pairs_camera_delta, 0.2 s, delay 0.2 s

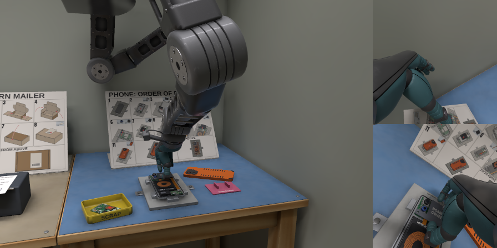R -74 164 912, -2 98 19, -28 -19 94, 30, tips 16 16 107, 16 78 108, 6 43 72, -10 40 64. L 99 -181 1092, -1 98 20, -95 5 -30, 96, tips 15 12 123, 21 -106 124, 4 -106 125, -13 -107 122. Base. Camera 368, 1 -98 -20

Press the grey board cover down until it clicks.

R: position x=-1 y=-2 z=-1 rotation rx=+0.0 ry=-0.5 rz=-0.1 grip=-13 thumb thumb_x=+0 thumb_y=+6 thumb_z=-2 index index_x=+1 index_y=-7 index_z=-1 middle middle_x=+0 middle_y=+0 middle_z=+2 ring ring_x=+0 ring_y=+0 ring_z=+1 | L: position x=+0 y=+0 z=+0
